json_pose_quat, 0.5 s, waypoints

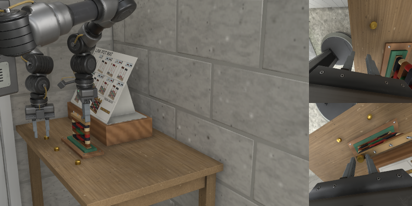R 464 -126 146, 0 0 -100, 61 80 0, 30. L 413 77 54, 0 0 -100, 77 -64 0, 34. Camera -582 -1118 589, 81 53 -26, 54 -84 -1
{"right": {"position": [0.464, -0.126, 0.146], "rotation": [0.001, 0.320, 0.947, 0.000], "gripper": 0.030}, "left": {"position": [0.413, 0.077, 0.054], "rotation": [0.001, -0.905, -0.425, -0.002], "gripper": 0.034}}

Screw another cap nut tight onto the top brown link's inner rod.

{"right": {"position": [0.464, -0.124, 0.146], "rotation": [0.001, 0.543, 0.840, -0.001], "gripper": 0.009}, "left": {"position": [0.413, 0.078, 0.055]}}
